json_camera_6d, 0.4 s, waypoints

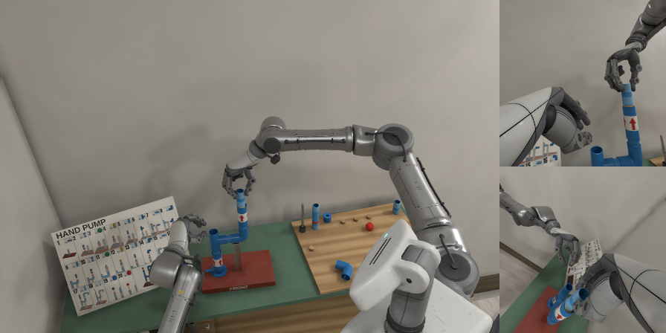R -30 83 1459, 3 83 56, -99 9 -6, 19, tips 16 33 134, 26 67 135, 7 68 135, -11 46 60. L -152 198 1452, 49 7 87, 31 92 -25, 12, tips 16 -37 134, 26 -64 135, 6 -65 135, -11 -44 71. Base. Camera 1300, -6 -81 -58
{"right": {"position": [-0.030, 0.083, 1.459], "rotation": [0.101, 0.556, -0.825, -0.994, 0.085, -0.064], "gripper": 0.019, "thumb": [0.016, 0.033, 0.134], "index": [0.026, 0.067, 0.135], "middle": [0.007, 0.068, 0.135], "ring": [-0.011, 0.046, 0.060]}, "left": {"position": [-0.152, 0.198, 1.452], "rotation": [0.815, -0.392, -0.426, 0.311, 0.917, -0.250], "gripper": 0.012, "thumb": [0.016, -0.037, 0.134], "index": [0.026, -0.064, 0.135], "middle": [0.006, -0.065, 0.135], "ring": [-0.011, -0.044, 0.071]}, "base": [0.000, 0.000, 0.000]}

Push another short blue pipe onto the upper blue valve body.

{"right": {"position": [-0.028, 0.084, 1.464], "rotation": [0.101, 0.556, -0.825, -0.994, 0.085, -0.064], "gripper": 0.004, "thumb": [0.013, 0.047, 0.130], "index": [0.025, 0.059, 0.133], "middle": [0.006, 0.061, 0.132], "ring": [-0.011, 0.046, 0.060]}, "left": {"position": [-0.152, 0.198, 1.452], "rotation": [0.815, -0.392, -0.426, 0.311, 0.917, -0.250], "gripper": 0.012, "thumb": [0.016, -0.036, 0.134], "index": [0.026, -0.065, 0.136], "middle": [0.006, -0.065, 0.135], "ring": [-0.011, -0.044, 0.070]}, "base": [0.000, 0.000, 0.000]}
